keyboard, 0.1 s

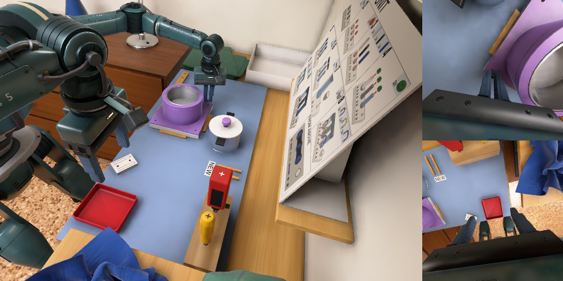R -157 364 301, 1 100 0, -28 1 -96, 76. L 28 583 797, -1 100 1, -100 -1 -7, 8. Base. Camera 654, 5 71 70, 100 -7 0

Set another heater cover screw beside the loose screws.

L> a4 r1 w7 q4 x8
